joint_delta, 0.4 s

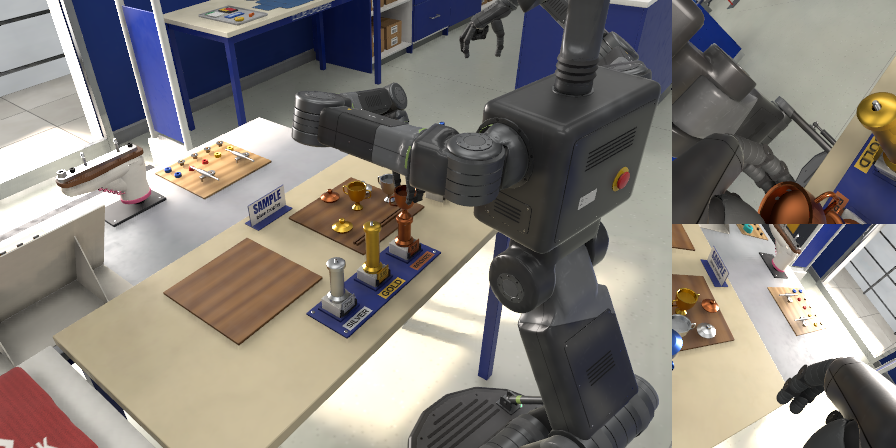R joints 74 57 -38 75 90 -92 -32, 520 -398 376, 1 0 -100, 71 71 0, 69, tips 15 5 124, 23 89 126, 7 88 126, -10 40 66, -21 39 60. L joints 93 17 -106 91 125 -94 -122, 336 61 188, 0 0 -100, 98 -19 0, 46, tips 16 -15 124, 24 -76 125, 6 -77 125, -10 -43 56, -22 -42 50. Torso joints 391. Base. Camera -517 865 926, 67 -47 -58, -60 -80 -6

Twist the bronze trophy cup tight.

R502499500500499499501501t500500500i500500500m500500500r500500500l500500500 L524413477546363390211485t500494500i500503500m500503500r500500500l500500500 B500500500
